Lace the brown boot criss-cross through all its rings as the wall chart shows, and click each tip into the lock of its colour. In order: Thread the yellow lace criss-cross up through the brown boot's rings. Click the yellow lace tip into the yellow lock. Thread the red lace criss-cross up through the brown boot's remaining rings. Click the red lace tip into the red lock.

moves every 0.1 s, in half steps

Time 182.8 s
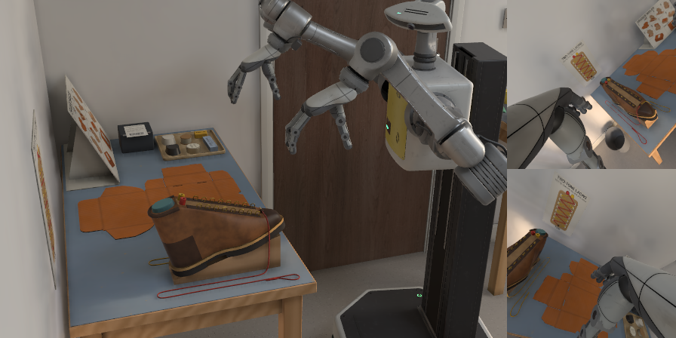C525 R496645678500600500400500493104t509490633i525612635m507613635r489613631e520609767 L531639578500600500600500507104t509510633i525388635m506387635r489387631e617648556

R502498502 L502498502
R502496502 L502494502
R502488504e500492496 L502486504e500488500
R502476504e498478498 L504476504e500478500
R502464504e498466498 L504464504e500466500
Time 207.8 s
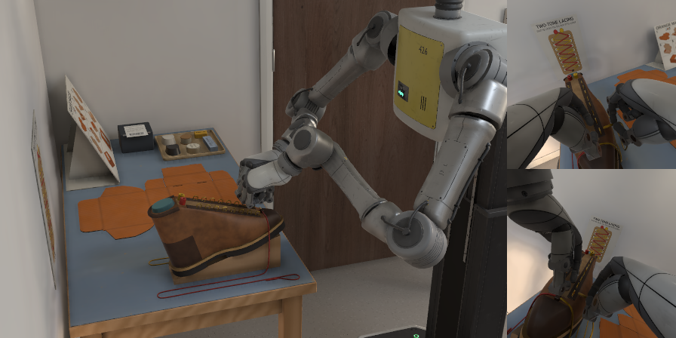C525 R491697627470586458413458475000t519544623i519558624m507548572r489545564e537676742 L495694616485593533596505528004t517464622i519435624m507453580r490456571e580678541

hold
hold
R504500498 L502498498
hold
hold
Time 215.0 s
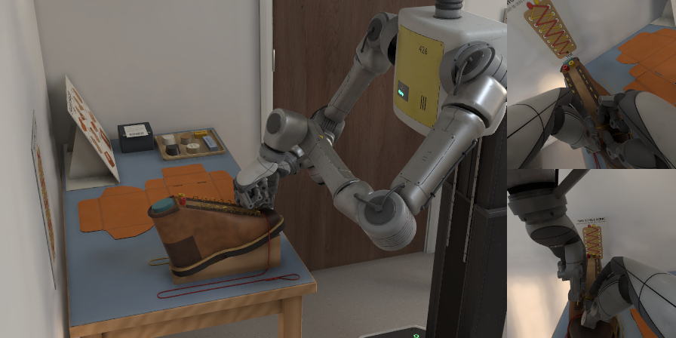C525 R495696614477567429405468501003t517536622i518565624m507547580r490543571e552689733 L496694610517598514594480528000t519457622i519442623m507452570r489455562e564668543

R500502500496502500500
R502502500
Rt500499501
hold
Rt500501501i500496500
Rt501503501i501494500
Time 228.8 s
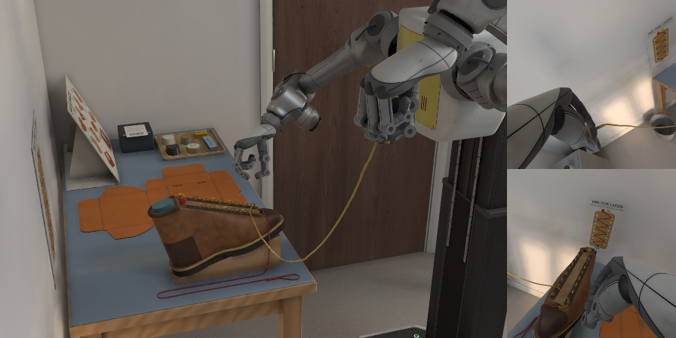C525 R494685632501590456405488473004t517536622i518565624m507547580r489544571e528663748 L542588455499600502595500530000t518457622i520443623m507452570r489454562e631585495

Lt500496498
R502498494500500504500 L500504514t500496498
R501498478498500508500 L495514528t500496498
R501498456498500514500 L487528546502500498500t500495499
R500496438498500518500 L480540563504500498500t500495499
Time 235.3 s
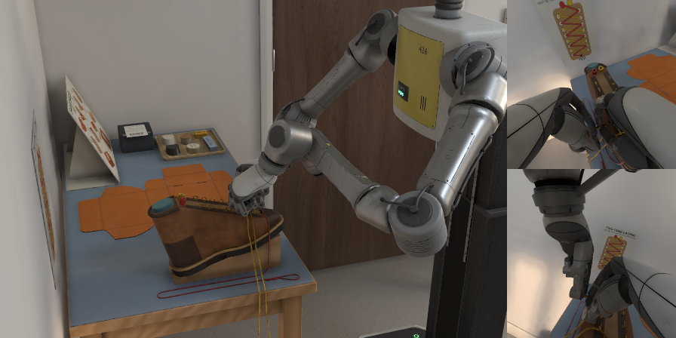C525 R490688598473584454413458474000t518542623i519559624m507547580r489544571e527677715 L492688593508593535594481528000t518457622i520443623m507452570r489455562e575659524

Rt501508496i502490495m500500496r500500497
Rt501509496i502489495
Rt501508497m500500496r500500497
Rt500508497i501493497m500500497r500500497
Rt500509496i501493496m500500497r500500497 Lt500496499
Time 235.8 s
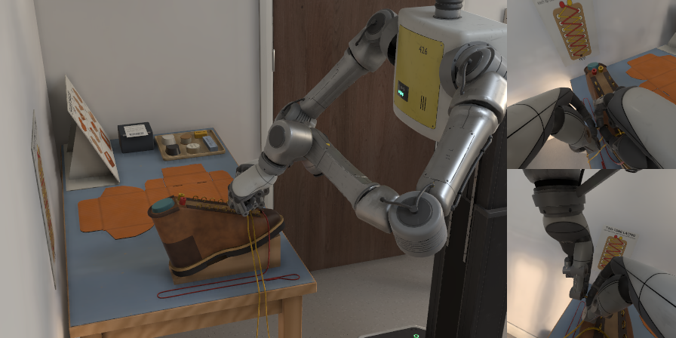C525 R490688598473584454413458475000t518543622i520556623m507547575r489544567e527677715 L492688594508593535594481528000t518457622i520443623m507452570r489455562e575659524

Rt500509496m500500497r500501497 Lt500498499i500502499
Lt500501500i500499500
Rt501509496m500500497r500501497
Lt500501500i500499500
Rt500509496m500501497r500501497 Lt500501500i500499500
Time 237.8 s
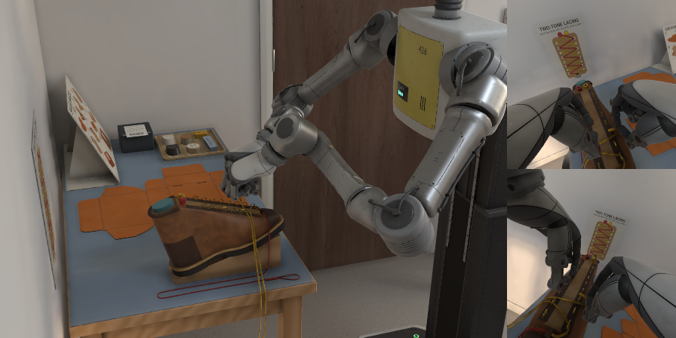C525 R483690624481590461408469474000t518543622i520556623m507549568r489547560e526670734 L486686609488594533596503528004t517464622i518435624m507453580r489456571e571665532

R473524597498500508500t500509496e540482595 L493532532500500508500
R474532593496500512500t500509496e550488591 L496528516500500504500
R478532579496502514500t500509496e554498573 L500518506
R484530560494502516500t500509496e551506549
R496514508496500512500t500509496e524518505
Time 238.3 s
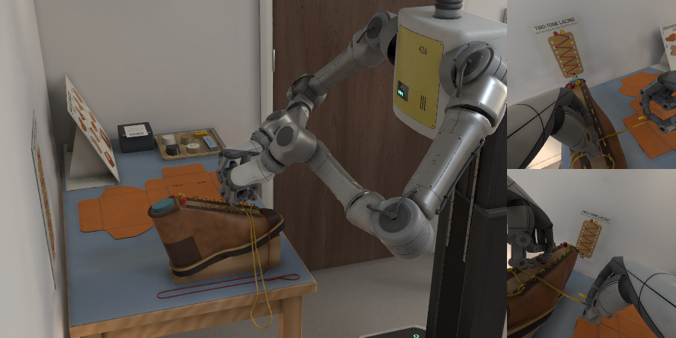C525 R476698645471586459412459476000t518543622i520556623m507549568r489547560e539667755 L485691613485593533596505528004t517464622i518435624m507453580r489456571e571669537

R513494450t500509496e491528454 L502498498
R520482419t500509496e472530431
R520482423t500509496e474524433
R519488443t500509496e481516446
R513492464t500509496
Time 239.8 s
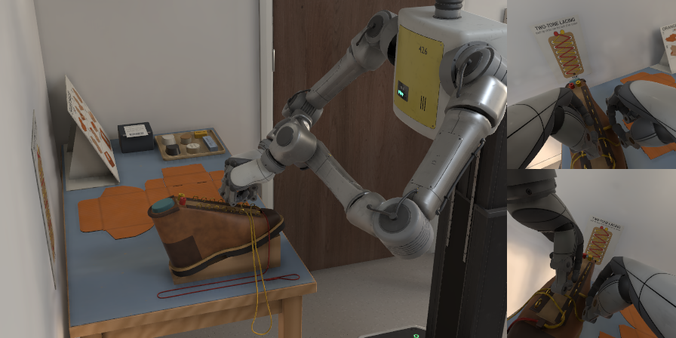C525 R481695624470586458413458475000t518543622i520556623m507549568r489547560e534676737 L484691613485593533596505528004t517464622i518435624m507453580r489456571e571669537

Rt500509496
Rt500509496
Rt500509496
Rt500509496
R504498498t500509496
R504498494504500502500t500510496
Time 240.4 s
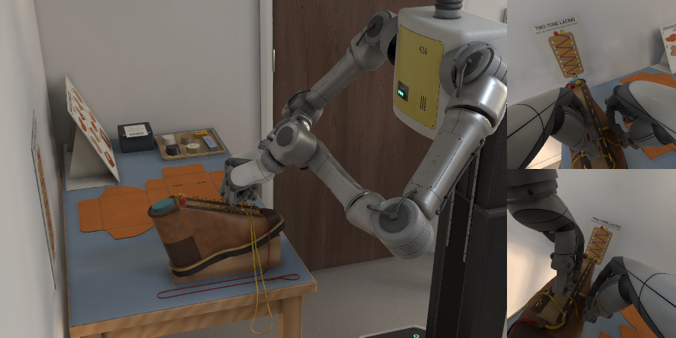C525 R481695623470586459413458475000t518543622i520556623m507549568r489547560e534676737 L484691613485593533596505528004t517464622i518435624m507453580r489456571e571669537

R506498488506500502500t500510496 L502500500
R506498484t500509496 L500504502
R508498482t500509495 L500508504
R508498482t500509495 L500510504502500498500
R508498486t500509495 L500510502
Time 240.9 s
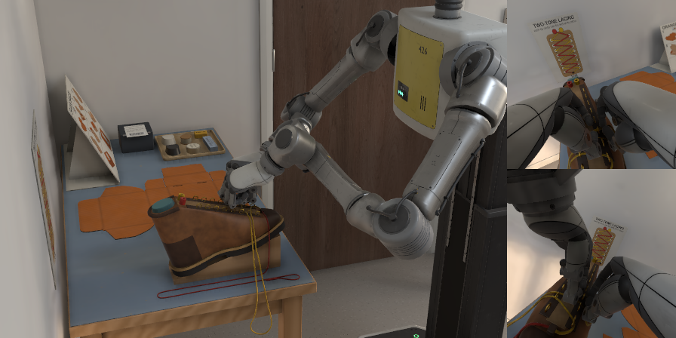C525 R482695619469587461413458474000t518543622i520556624m507549568r489547560e533677732 L484694613486593534596504528004t517464622i518435624m507453580r489456571e572670537

R506498492t500510496 L500508502
Rt500510496i501494497 L502506502
Rt500510496 L502502502
Rt500509495
Rt500509495 L502500502
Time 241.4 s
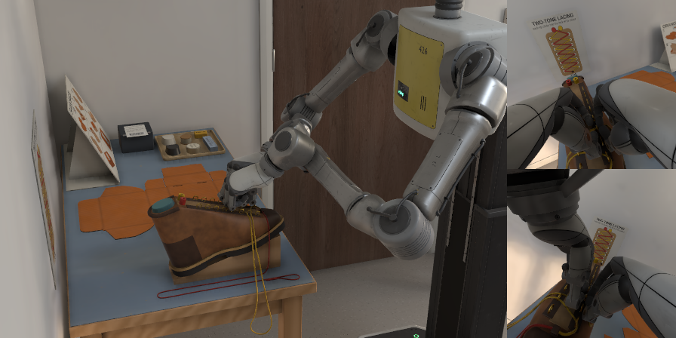C525 R483695618469587461413458474000t518543622i520557624m507549568r489547560e533677731 L484695614486593534596504528004t517464622i519435623m507453580r489456571e572670538

Rt500509495 Li500500501
Rt499510496 Lt500498500i500501501
Rt499510496 Lt501495500i501504500
Rt499510496 Li501505500
Rt499509495 Lt501495500i500505500
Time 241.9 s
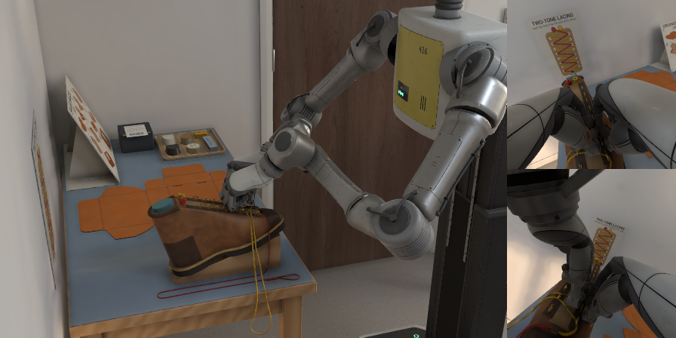C525 R483695618469587461413458474000t518543622i520557624m507549568r489547560e533677731 L484695614486593534596504528000t518459622i520439624m507453580r489456571e572670538

Rt499509495 Lt501495500i500504500
Rt499509495 Lt501495500i500499500
Rt499510495 Lt500498499i500502499
R502498500t499510495 Lt500497498i501505497m500500498r500500498
Rt499509495 Lt500497498m500500496r500500497
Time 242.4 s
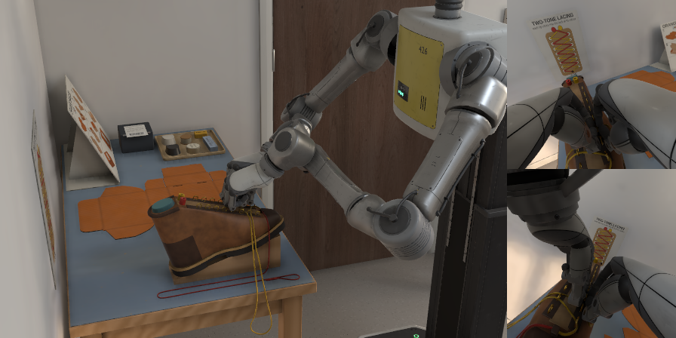C525 R483695618469587461413458474000t518543622i520556624m507549568r489547560e533677731 L484695614486593534596504528000t518457622i519441623m507453579r489456571e572670538

Rt499510495 Lt500496498i501505498r500500497
Rt499510495 Lm500500497r500500497
Rt499510495 Lt500495498m500500497r500500497
Rt499510495 Lt500495498m500500497r500500497
Rt500506497i501496498 Lt501494498i501505498m500500497r500499497
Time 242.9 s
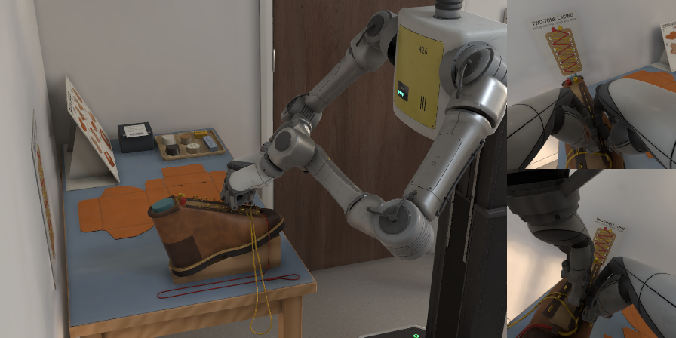C525 R483695618469587461413458474000t518543622i520556624m507549568r489547560e533677731 L484695614486593534596504528000t518457622i520442623m507453574r489456565e572670538

Rt500501499i500499499 Lm500500497r500499497
Rt500499500i500501500 Lm500500497r500499497
Lm500500497r500499497
Rt500499500i500502500 Lt500494498m500499497
Rt500499500 Lt500495498r500499499
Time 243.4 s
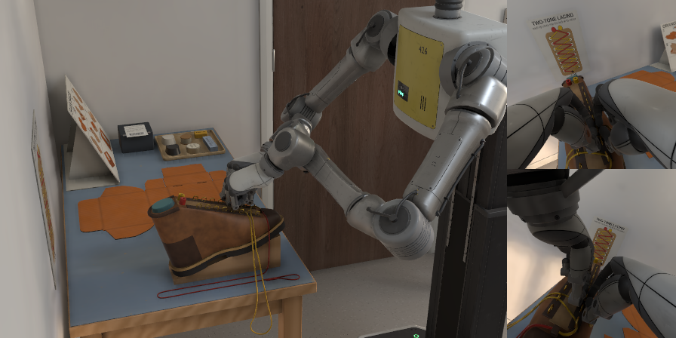C525 R483695618469587461413458474000t518541622i520558623m507549568r489547560e533677731 L484695614486593534596504528000t519456622i520442623m507452568r489454561e572670538

Rt499496500i499505500 Lt500496499i500503499m500499500
Rt499494500i499507501m500499505r500498504 Lr500500501
Rm500499504r500499506 Lt500496498m500500502
Rt500498500m500499508r500499506
Rm500500505r500499506
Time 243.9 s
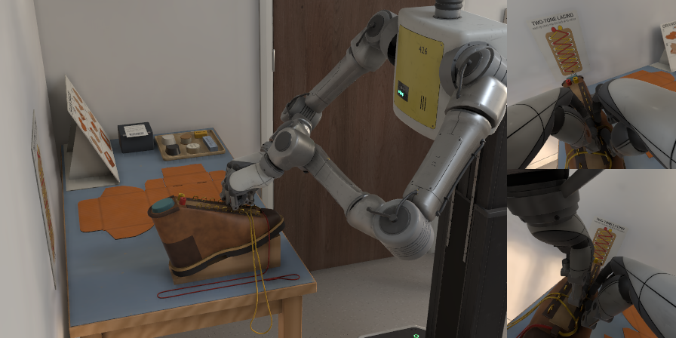C525 R483695618469587461413458474004t517536622i519565624m507547574r489545567e533677731 L484695614486593534596504528000t518456622i519442623m507452570r489454561e572670538

Rm500501504
R504494502m500500502r500499503 L502498500498500500500
R508480508m500500502r500499502e490488508 L504496496494500498500
R512468512496500498500m500500502 L506496490492498496500
R512474506492500496500m500500502 L508496482496498492500
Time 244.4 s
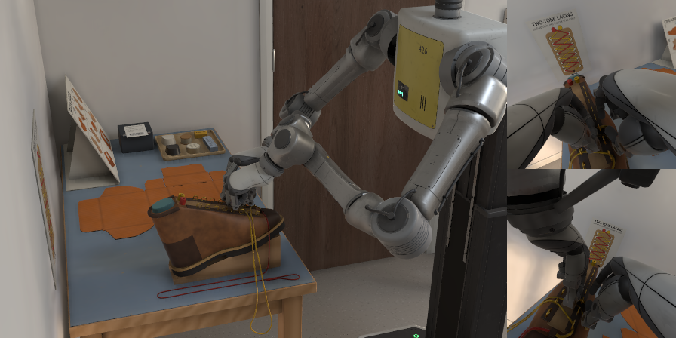C525 R484691620470586460413458475004t517536622i519565624m507547578r489543571e532676733 L484695613487594530596504529000t518457622i519442623m507452570r489454561e571669538

R508486498488502496500m500500502 L507496480498500488500
R504494492486502496500m500500502 L506492484494502484500r500500501
R502496490484502494500 L502490492488502484500t501495498i501504498
R504498490484502494500m500500501 L498490498484504482500t501494498i501505498m500500499r500500499
R504498490484502496500 L498490500481504480500t501494497
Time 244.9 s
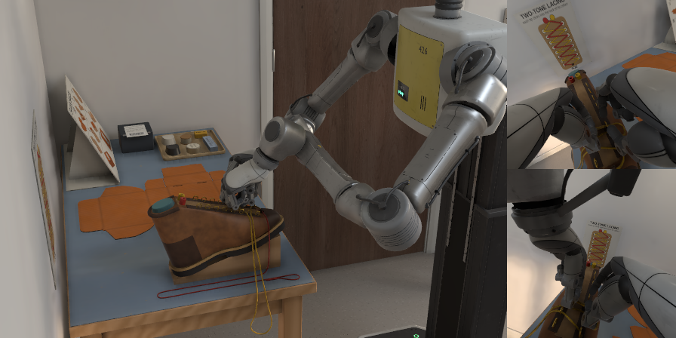C525 R485690617473581448410459482004t517536622i519565624m507547580r489543571e536679733 L485693609502598521596492527000t518456622i520442624m507452569r489454561e565664537

R504496490484502496500 L500488498481504480500t501493497i501506497m500500498
R504496492484502496500e512512498 L500486494485502480500t501492496i501507496r500499499
R506500492486502496500 L500488492494500482500t501491496i502508496
R504498492490502496500 L500490494500500488500t501491496
R502498496494500498500 L500494496502500494500t501493497i501506497
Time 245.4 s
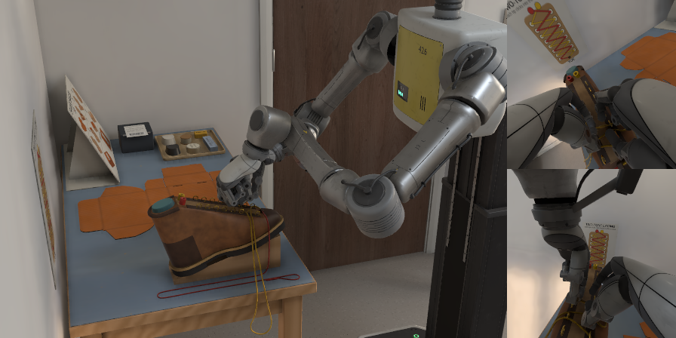C525 R485689614475576440409461488004t517536622i519565624m507547580r489543571e540682732 L485691607516598514594480527000t519456622i521442624m507452568r489453560e557657540

R502498498 L502496498t500496498i499503498
Li499503499m500500501r500501501
hold
Lm500500502r500501502
hold
L502500498
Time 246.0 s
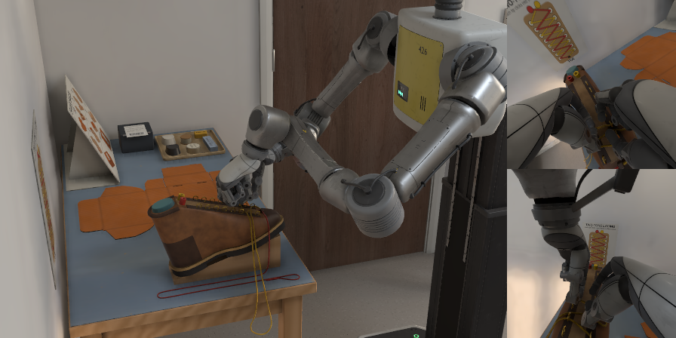C525 R485689614475575439409461488004t517536622i519565624m507547580r489543571e540683732 L485691607517598514594480527000t518457622i519443624m507452569r489454562e557657540

hold
hold
hold
R502506494500504500500
R500514488498506498500
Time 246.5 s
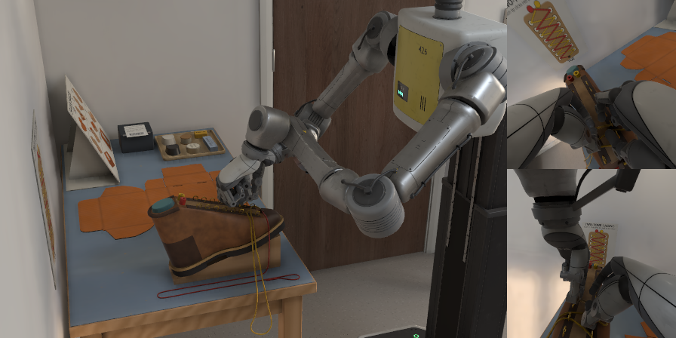C525 R485690614475575439409461490004t517536622i519565624m507547580r489543571e540683731 L485691607517598514594480527000t518457622i519443624m507452570r489454562e557657540

R500518486498506498500
R500516488498506498500
hold
R502502498
R502498500
hold
Rt500501500i500497499
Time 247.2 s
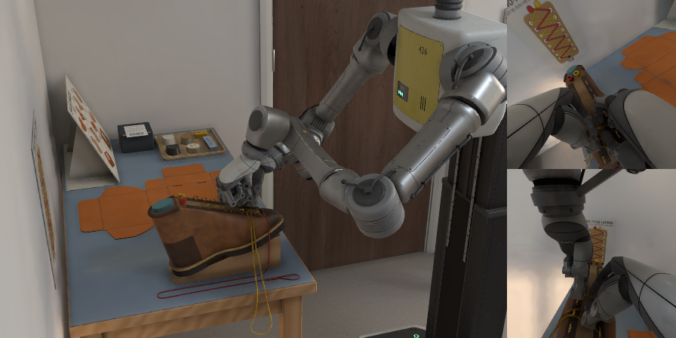C525 R485693612474575439408462493004t517536622i519565624m507547580r489543571e543686727 L485691607517598514594480527000t518457622i519443624m507452570r489454562e557657540

Rt501504500i501494499
hold
Rt501504500i501495500
Rt501504500i500496500
Rt501504500i500496500
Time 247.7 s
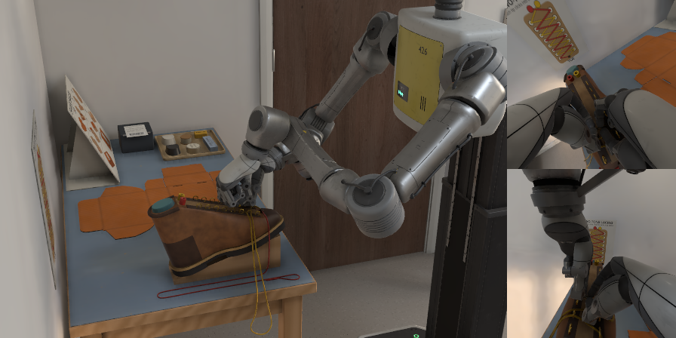C525 R485693612474575439408462493000t518542622i520558624m507547580r489543571e543686727 L485691607517598514594480527000t518457622i519443624m507452570r489454562e557657540

Rt501504500i500501500
Rt500501500i500499500
Rt500503499i500495498m500500499r500500499
Rt500503498i501494497m500500496r500500497
Rt500504498i501495498
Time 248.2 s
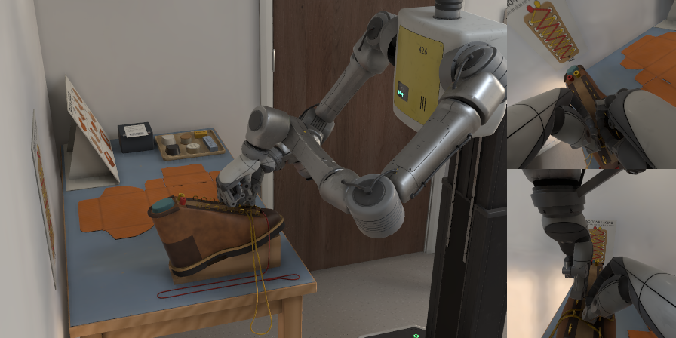C525 R485693612474575439408462493000t518543622i520557623m507547578r489543569e543686727 L485691607517598514594480527000t518457622i519442624m507452570r489454562e557657540

Rm500500497r500500497 Lt500496498i500502499
Rt500505498m500500497r500500497 Lt500499500i500501500
Rm500500497r500500497 Lt500501500i500499500
hold
Rm500500497r500501498 Lt500501500i500498500
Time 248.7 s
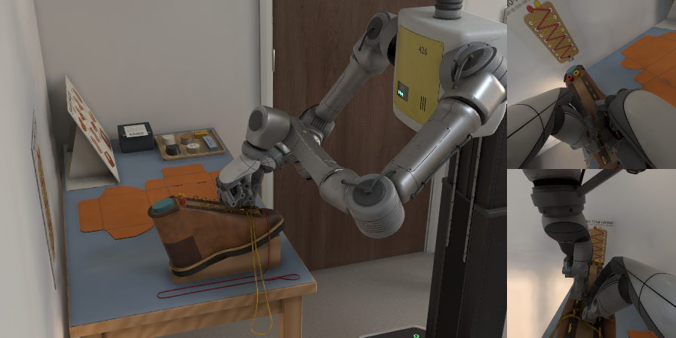C525 R485693612474575439408462493000t518543622i520557624m507547573r489543565e543686727 L485691607517598514594480527000t518458622i519442624m507452570r489454562e557657540

Lt499504500i499495500m500499503r500501504
Lt499506500i499494500m499501507r500501506
Rm500500499r500501498 Li499495500r500502507
Lm499500504
Lm500500502r500501503
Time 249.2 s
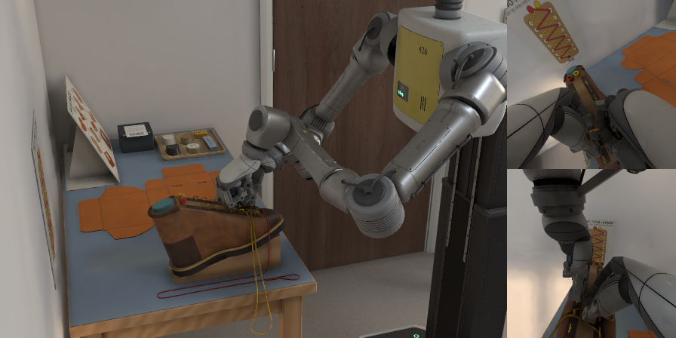C525 R485693612474575439408462493000t518543622i520557624m507547571r489545562e543686727 L485691607517598514594480527003t517463622i519436624m507453577r489457571e557657540

Lm500500502
Lm500500502
L500498498m500500502
L498486496500500502500m500500502e498490494
L498476492502498506500i500498500e502488488
R498498498506500502500 L500482486508498514500i500499500
R494498498512496502500 L502496484513498520500
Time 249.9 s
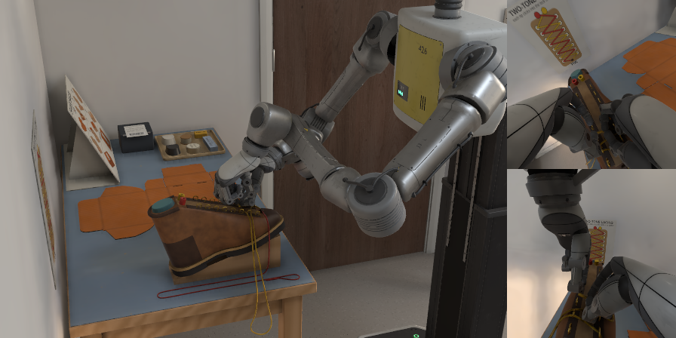C525 R484693612473576440408462493000t518543622i520557624m507547571r489545562e542685727 L484688606512598517595484527004t517464622i519434624m507453580r489457571e559656537

R490496496520494499500 L501504480517498526500i500501500
R486496498526492499500e442462492 L499506480519498528500
R486496496528492501500e440458490 L499504480517498526500
R486498498526492501500 L502504484513498524500
R490498498520494499500 L502502490508498518500
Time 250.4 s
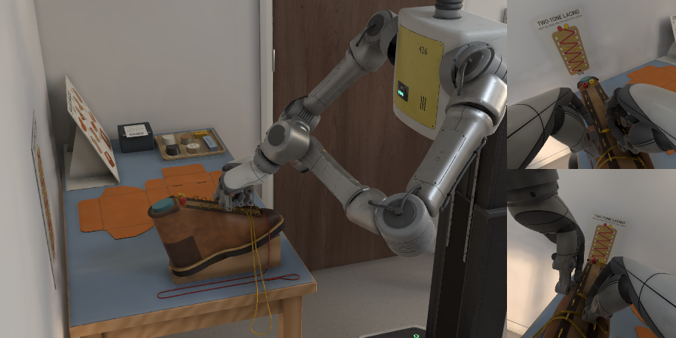C525 R481693611476586456409464479000t518543622i520557624m507547571r489545562e530677725 L483689601490595530596501528004t517464622i519435624m507453580r489457571e573664531

R494496500514496500500 L502502494506500512500
L502500498504500506500
hold
hold
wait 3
L502500502
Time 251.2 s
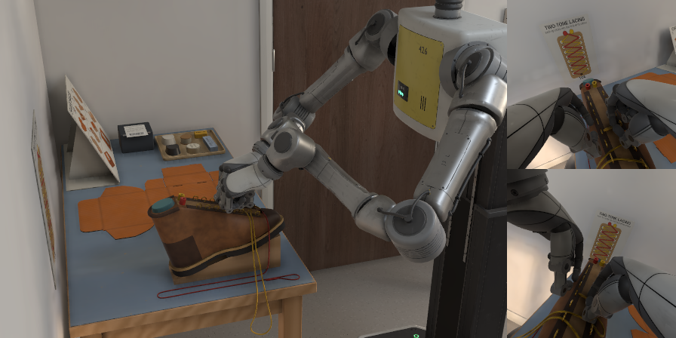C525 R480693611477589461409466475000t518543622i520557624m507547571r489545562e527675724 L482689600485593533596505528004t517464622i519435624m507453580r489457571e576666530

hold
L502498502
hold
hold
R502498496500496502500
R502498490500494502500
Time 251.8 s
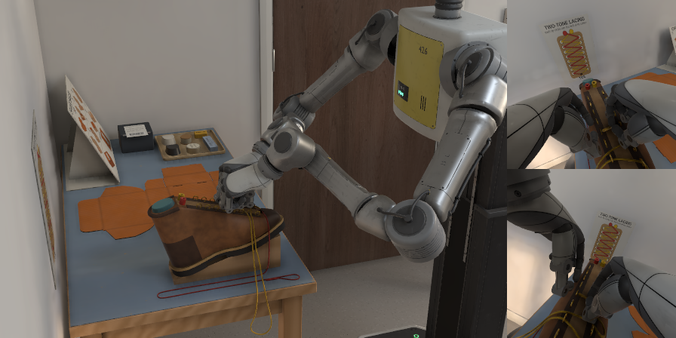C525 R480693611477589461410465473000t518543622i520557624m507547571r489545562e527675724 L482689600485593533596505528004t517464622i519435624m507453580r489457571e576666530

R504498486 L502504502
R506498484 L500508504
R508498484 L500512506500500498500
R508498484 L500510506
L500510506502500498500
